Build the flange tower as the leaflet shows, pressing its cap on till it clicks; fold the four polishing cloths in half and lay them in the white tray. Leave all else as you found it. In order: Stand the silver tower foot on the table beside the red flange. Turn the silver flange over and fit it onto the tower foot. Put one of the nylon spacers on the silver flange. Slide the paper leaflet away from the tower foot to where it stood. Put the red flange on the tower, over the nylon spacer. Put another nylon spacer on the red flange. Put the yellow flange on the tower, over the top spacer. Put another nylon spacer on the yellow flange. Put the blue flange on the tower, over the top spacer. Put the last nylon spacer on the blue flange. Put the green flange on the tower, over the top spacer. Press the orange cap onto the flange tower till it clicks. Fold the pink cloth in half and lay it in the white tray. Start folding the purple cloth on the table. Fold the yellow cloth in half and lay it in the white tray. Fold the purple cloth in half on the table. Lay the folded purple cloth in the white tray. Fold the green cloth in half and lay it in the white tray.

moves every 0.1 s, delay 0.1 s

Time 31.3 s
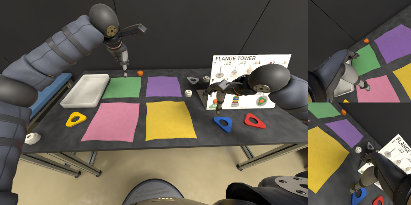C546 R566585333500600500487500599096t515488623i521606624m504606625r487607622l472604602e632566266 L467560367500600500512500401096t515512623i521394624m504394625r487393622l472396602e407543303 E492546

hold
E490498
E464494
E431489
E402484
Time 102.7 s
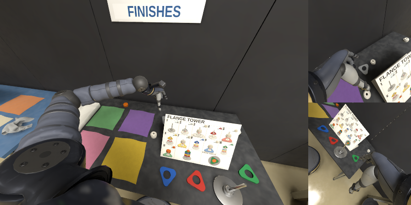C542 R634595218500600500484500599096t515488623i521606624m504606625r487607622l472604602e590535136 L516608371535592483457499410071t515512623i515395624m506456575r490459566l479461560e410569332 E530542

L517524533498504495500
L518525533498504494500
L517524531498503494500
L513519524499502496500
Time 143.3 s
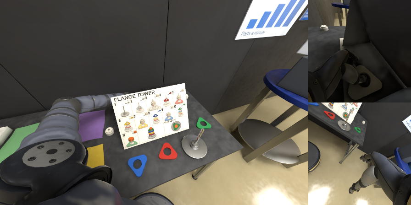C542 R634596218500600500484500599096t515488623i521606624m504606625r487607622l472604602e590535136 L491641359521576439405500468028t516483625i515424625m506456574r490460566l479461559e409576329 E530542

L500504499
L500500500t498499499
hold
hold
Lt498500500
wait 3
L500502499500500502500
L500503499499500504500
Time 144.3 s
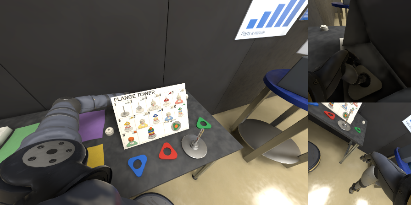C542 R634596218500600500484500599096t515488623i521606624m504606625r487607622l472604602e590535136 L491641359521576439405500468027t515483624i515424625m506456574r490460566l479461559e409576329 E530542

L500505499499500505500
L500505499498500505500
L499505499498501505500t501500500
L499506499499501503500i498499500
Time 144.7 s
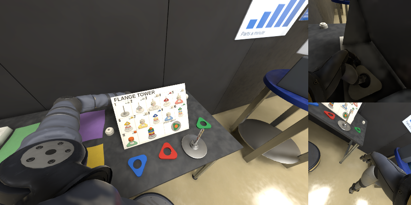C542 R634596218500600500484500599096t515488623i521606624m504606625r487607622l472604602e590535136 L491641359517577438405495468027t514482624i516424625m506456574r490460566l479461559e410575330 E530542

L499506498
L498505498i497498500
hold
hold
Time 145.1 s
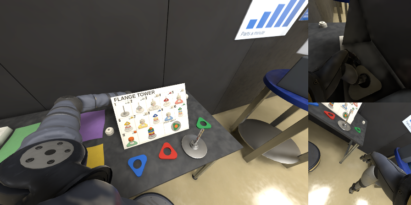C542 R634596218500600500484500599096t515488623i521606624m504606625r487607622l472604602e590535136 L491641359516577438405494468027t515482624i516424625m506456574r490460566l479461559e410575330 E530542

Li497499501
L498505499500500500500
L498505499500500498500
L498506499500500498500
Li498498500
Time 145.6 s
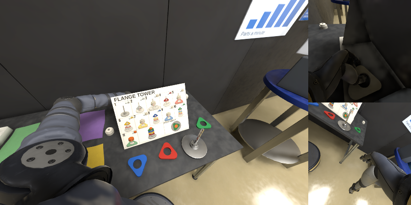C542 R634596218500600500484500599096t515488623i521606624m504606625r487607622l472604602e590535136 L491641359518576438405497468027t515482624i515424626m506456574r490460566l479461559e409576330 E530542

L499505499
Lt500499501i499503500
Lt500495501i500507500
Lt500495500
Lt500494500i500508500
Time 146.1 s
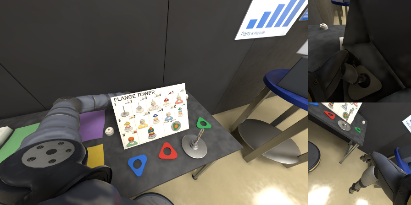C542 R634596218500600500484500599096t515488623i521606624m504606625r487607622l472604602e590535136 L491641359519576438405498468024t515480625i515425626m506456574r490460566l479461559e409576330 E530542

Lt500494499i500509499
Lt500495500i500509499
Lt500501500i500510499
L498504499
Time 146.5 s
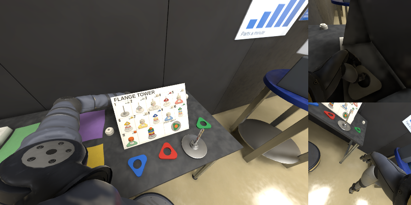C542 R634596218500600500484500599096t515488623i521606624m504606625r487607622l472604602e590535136 L491641359519576438405497468016t515475625i516431626m506456574r490460566l479461559e409576330 E530542

Li500507500
L498505499t501490498i501510497m500500499r500500499
Lt502476494i503522492m500500497r500500497l500500498
Lt503466488i505532485l501500497
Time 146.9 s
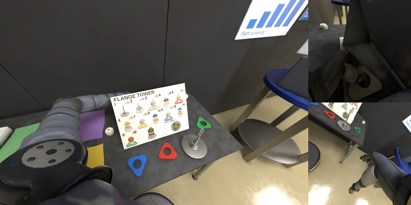C542 R633596218500600500484500599096t515488623i521606624m504606625r487607622l472604602e590535136 L491641359519576438405497468015t515476624i516435626m506456574r490460566l479461559e409576330 E530542

Lt503467487i505533485m500500497r500500497
L498505499t503467487m500500497r500500497l501499497
Lm500500497r500500497
Lm500500497r500500497l500500498
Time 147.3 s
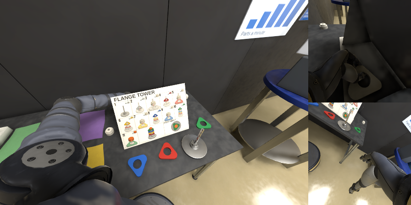C542 R634596218500600500484500599096t515488623i521606624m504606625r487607622l472604602e590535136 L491641359519576438405497468013t515473624i516435626m506456570r490460562l479460556e409576330 E530542

Lm500500497r500500497l500500498
hold
Lt504468487m500500497r500499497l500499498
hold
Lm500500497l500499498
hold
Lm500499498r499499499l500499499
hold
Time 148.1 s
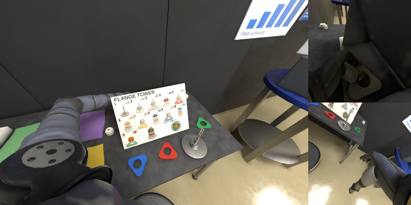C542 R634596218500600500484500599096t515488623i521606624m504606625r487607622l472604602e590535136 L491641359519576438405497468013t515473624i516435626m506456563r490459557l478459551e409576330 E530542

L498505502
L498504507r500498499
L498503513
L498502517
L499502519
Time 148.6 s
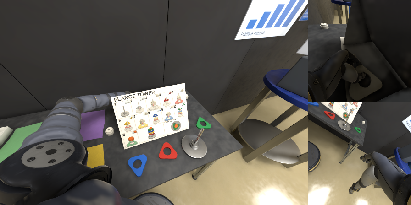C542 R634596218500600500484500599096t515488623i521606624m504606625r487607622l472604602e590535136 L491641362518576438405497468013t516474624i516436625m506455563r490457556l478458551e411577331 E530542

L500502519
L501502519
L501502519
L501502520
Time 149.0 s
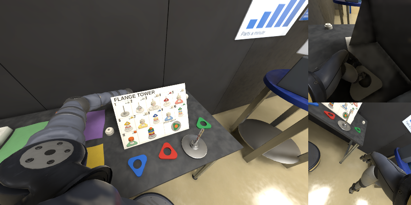C542 R634595218500600500484500599096t515488623i521606624m504606625r487607622l472604602e590535136 L491641369518576438405497468013t517474624i516436625m506455563r490457556l478458551e417578333 E530542

L501502520
L502502519t501467487
L502502519
L501502519
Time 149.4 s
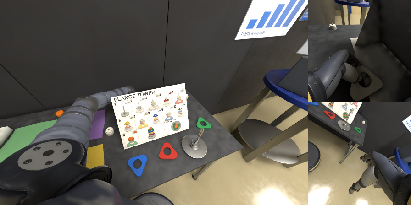C542 R634595218500600500484500599096t515488623i521606624m504606625r487607622l472604602e590535136 L491641377518576438405497468013t517474624i516436625m506455562r490457556l478458551e425580336 E530542

L501501519
L502501519
L502501519
L502501515
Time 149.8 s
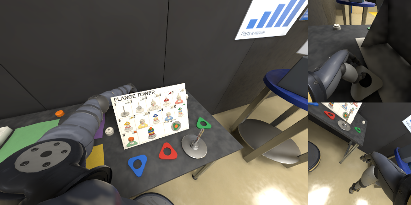C542 R634595218500600500484500599096t515488623i521606624m504606625r487607622l472604602e590535136 L492641386518576438405496468013t517474624i515436625m506455562r490457556l478458551e438581339 E530542

L502500509
Lt499467487
hold
Lt501473489i504524488
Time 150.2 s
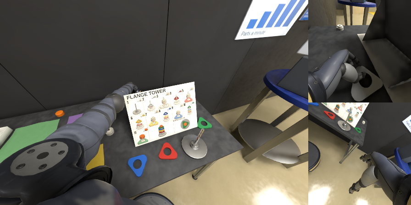C542 R634596218500600500484500599096t515488623i521606624m504606625r487607622l472604602e590535136 L493641390518576438405497468004t518468623i516443623m506455562r490457556l478458551e454581341 E530542

hold
L500501501500500500500
hold
hold
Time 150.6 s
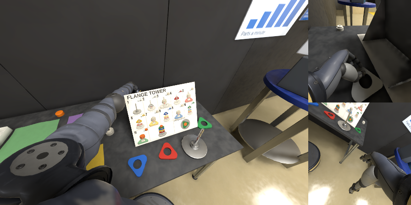C542 R634595218500600500484500599096t515488623i521606624m504606625r487607622l472604602e590535136 L493641390518576438405497468004t519468624i518443624m506455562r490457556l478458551e454581341 E530542

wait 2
Lt500475489i502521489m500500501r500501501
Lt498489496i500507497m500501505r500502503l501502502
Lt497505500i499490501m500502508r500503508l501503505
Lt496511501i498484502m500500506r500501505l501502508
Lt496513501i497482502m500500506r500501503
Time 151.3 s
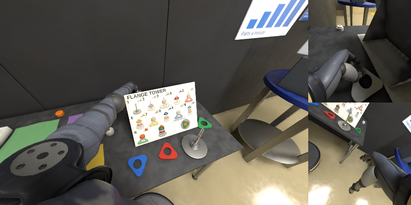C542 R634595218500600500484500599096t515488623i521606624m504606625r487607622l472604602e590535136 L493641390518576438405497468004t518469623i518442624m506456567r490459559l479460553e454581341 E530542

L500501500t496514501i497488501m500500505r500500502l500500503
Lt496510500i498497500l500500501
Lt499503500i500501500r500500502l500500501
Lt500498500r500500502
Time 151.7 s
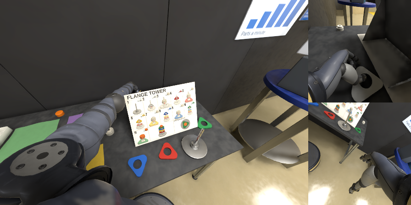C542 R634595218500600500484500599096t515488623i521606624m504606625r487607622l472604602e590535136 L493641390518576438405497468027t514483624i515425626m506457574r490460563l479461559e454581341 E530542

Lt501496500r500500502
hold
Lr500500501
hold
L500499500
L498498499
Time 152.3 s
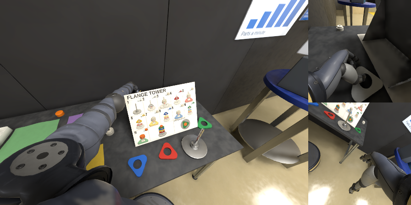C542 R634595218500600500484500599096t515488623i521606624m504606625r487607622l472604602e590535136 L493641390518576438405497468024t514480624i515426626m506457574r490460566l479461560e454581341 E530542

L497495498500500501500
L496492498
L496491499501500500500t501504500i500496500
L496492498503499500500
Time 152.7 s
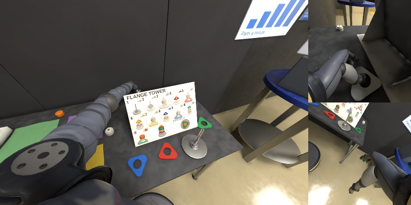C542 R634595218500600500484500599096t515488623i521606624m504606625r487607622l472604602e590535136 L492639389517576438405496468024t514480624i515426626m506457574r490460566l479461560e446580341 E530542

L494493497504497501500t501508500i500492500
L492494496505495502500t500510500i500490500
L491496495507495502500t500507500i500494500
L492496495507495501500t500512500i500489500
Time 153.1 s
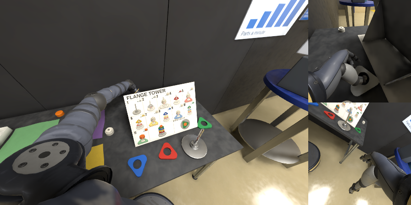C542 R634596218500600500484500599096t515488623i521606624m504606625r487607622l472604602e590535136 L489636389518580443407496464035t515487624i515418626m506457574r490460566l479461560e431578339 E530542

L492495496507495501500t500506500i500495500
L492496495507496502500t500512500i500488500
L493496496506496501500t500505500i500495500
L495497497504497501500t500512500i500489499
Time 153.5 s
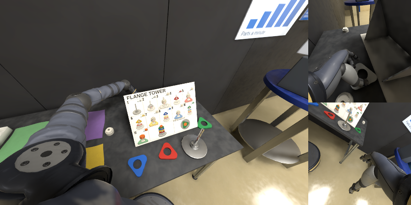C542 R634596218500600500484500599096t515488623i521606624m504606625r487607622l472604602e590535136 L486635387520586454409498458051t515498624i515408626m506457574r490460566l479461560e417574334 E530542

L498498498502498500500t500511499i500490498
hold
L500501500500500500500
hold
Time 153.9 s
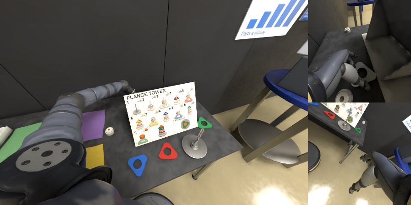C542 R634595218500600500484500599096t515488623i521606624m504606625r487607622l472604602e590535136 L484634386521588458411500455070t515511623i515395624m506457574r490460566l479461560e413573332 E530542

hold
hold
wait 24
L500501500502500501500
L501504499504500502500
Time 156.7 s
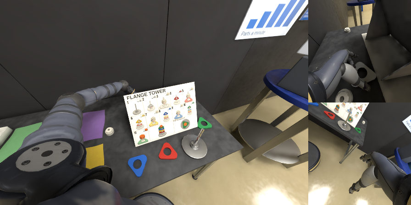C542 R634595218500600500484500599096t515488623i521606624m504606625r487607622l472604602e590535136 L484634386521588458411499455072t515512623i515394624m506457574r490460566l479461560e413573332 E530542

L501506499505499502500
L501507499506499502500
L501508499507499502500
L501509499506499502500
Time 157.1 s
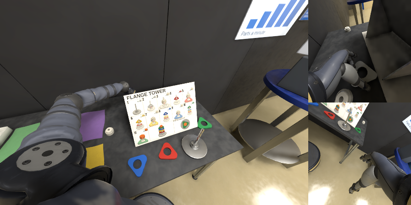C542 R634596218500600500484500599096t515488623i521606624m504606625r487607622l472604602e590535136 L485637386518592465411500454072t515512623i515394624m506457574r490460566l479461560e411573331 E530542

L500509500
L500509500501500501500
L500507500
L500505500
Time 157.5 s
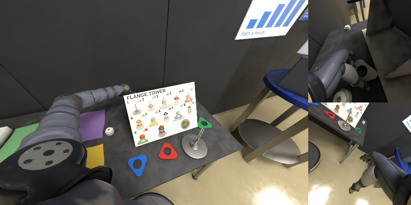C542 R634596218500600500484500599096t515488623i521606624m504606625r487607622l472604602e590535136 L485641386517594470412501453072t515512623i515394624m506457574r490460566l479461560e410574331 E530542

hold
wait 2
L500500500
L500501500
L500503500
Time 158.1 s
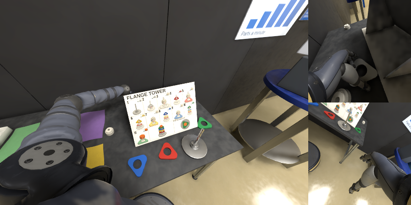C542 R634596218500600500484500599096t515488623i521606624m504606625r487607622l472604602e590535136 L485642386516594470411501453072t515512623i515394624m506457574r490460566l479461560e410574331 E530542

L500504500
L500504500
L500505499
hold
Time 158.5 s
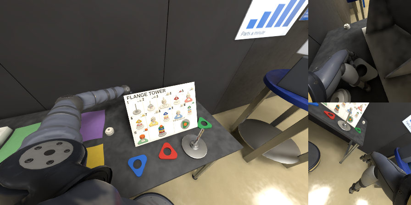C542 R634596218500600500484500599096t515488623i521606624m504606625r487607622l472604602e590535136 L485643387516594470411501453073t515513623i515394624m506457574r490460566l479461560e411575331 E530542

L499505499t500498501
hold
L499505499
L499505499t499497501i500504501
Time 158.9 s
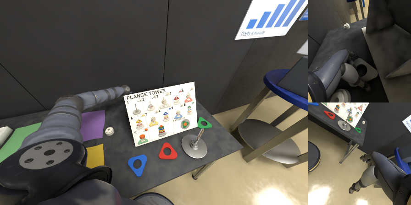C542 R634596218500600500484500599096t515488623i521606624m504606625r487607622l472604602e590535136 L485643387516594470411500454073t516513623i515394624m506457574r490460566l479461560e411575331 E530542

Lt499493502i500510502
Li500510502
Lt499494502i499511502
L499506499500500500500
Li499510502
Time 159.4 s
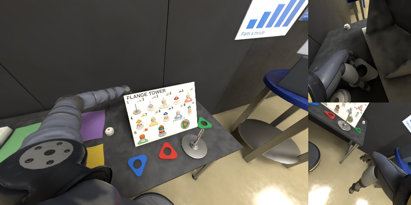C542 R634596218500600500484500599096t515488623i521606624m504606625r487607622l472604602e590535136 L485643387517594470412501453072t516513623i515397624m506457574r490460566l479461560e411575331 E530542

hold
Li500510501
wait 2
Li499511502
Li499511502
L498505498t499497501
Lt500498501
L498506499i500510501
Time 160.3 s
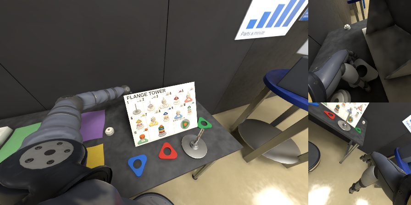C542 R634596218500600500484500599096t515488623i521606624m504606625r487607622l472604602e590535136 L485643387517594471412502453070t515513623i515401624m506457574r490460566l479461560e411575331 E530542

hold
Li500505501
Lt499485504i500517502m500500498r500500499l500500499
Lt500473505i501528501m500500497r500500497l501500497
Lt500465505i502536499m500500497
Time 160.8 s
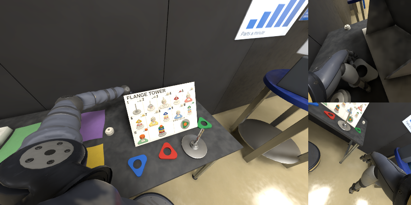C542 R634596218500600500484500599096t515488623i521606624m504606625r487607622l472604602e590535136 L485643387518594471412502453067t516512623i516404625m506457573r490460565l478461559e411575331 E530542

Lm500500497r500500497
Lt499468503i501533497m500500497r500500497l501500497
Lm500500497
L498507498m500500497r500500497
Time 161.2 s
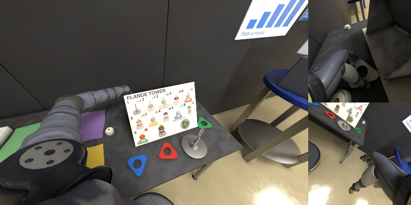C542 R634596218500600500484500599096t515488623i521606624m504606625r487607622l472604602e590535136 L485642387517594471412502453060t516508624i516408625m506457569r490460561l479461556e411575331 E530542

Lm500500497r500500497l500500498
hold
Lt500469503m500500497r500499498l500500498
hold
L498505499
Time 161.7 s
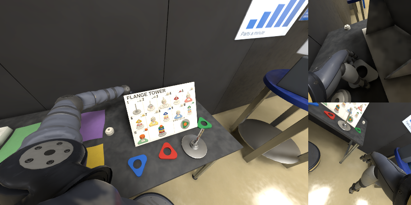C542 R634596218500600500484500599096t515488623i521606624m504606625r487607622l472604602e590535136 L485642387517594471412502453060t516507624i515408625m506457565r491460558l479461553e411575331 E530542

L498501499m500499498r499499499l500499499
L498495499
L498488499
L499482500i503533497r500499499l500499499
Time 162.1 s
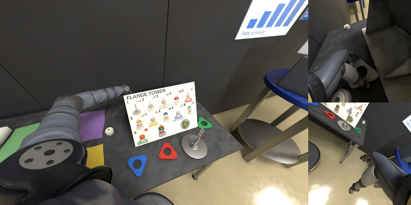C542 R634595218500600500484500599096t515488623i521606624m504606625r487607622l472604602e590535135 L485641386516594470411501454060t515507625i514408625m506456563r490459557l479460552e410574330 E530542

L500480501
L497484502
L492490505
L487495507
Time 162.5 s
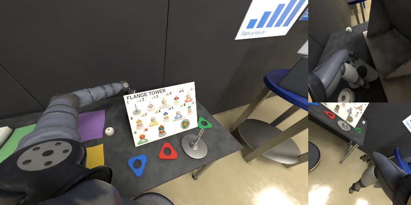C542 R634595218500600500484500599096t515488623i521606624m504606625r487607622l472604602e590535136 L484635387516594470411501453060t515507625i515409625m506456563r490458556l478459551e408572330 E530542

L485497508
L485498507
L485498507
L485499508
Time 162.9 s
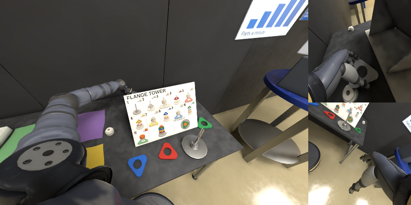C542 R634595218500600500484500599096t515488623i521606624m504606625r487607622l472604602e590535135 L478634390517594470411501453060t515507625i515409625m506456563r490458556l478459551e408571330 E530542

L485499508
L485498508
L485498508
L485498508t502469503m500499500r500499499l500499500
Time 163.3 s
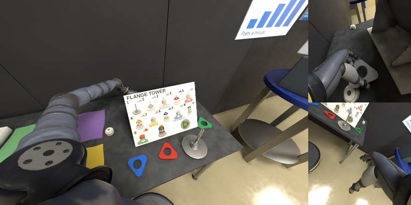C542 R634595218500600500484500599096t515488623i521606624m504606625r487607622l472604602e590535135 L471634394517594470412501453060t515507625i516409625m506456563r490458556l478459551e408572330 E530542

L485499507
L487499506
L491499505
L495498503
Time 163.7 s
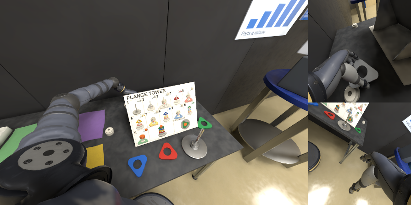C542 R634595218500600500484500599096t515488623i521606624m504606625r487607622l472604602e590535135 L465634397517594470412501453061t516507625i515409625m506455563r490457556l478458551e409572330 E530542

hold
hold
hold
L501496499
L501492499e498494501
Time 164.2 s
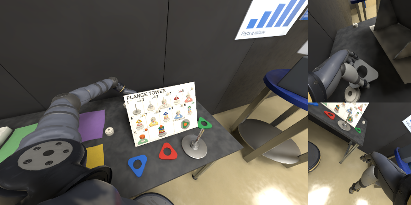C542 R634595218500600500484500599096t515488623i521606624m504606625r487607622l472604602e590535135 L464634398517594470411501453061t516507625i515409625m506455563r490457556l478458551e409572330 E530542

L502489499e498493501
L502487499e497494499
L499490500500498500500e495494497
L494494502501495501500
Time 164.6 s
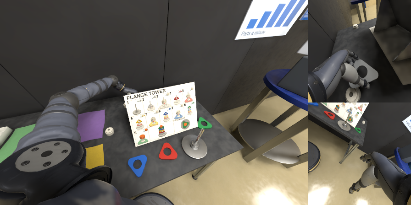C542 R634595218500600500484500599096t515488623i521606624m504606625r487607622l472604602e590535135 L465630397517594470412501453061t516507625i515409625m506455563r490457556l478458551e408570330 E530542

L490496504501493501500t503470503
L489498505501493501500
L488499505502492501500
L488499505502492501500
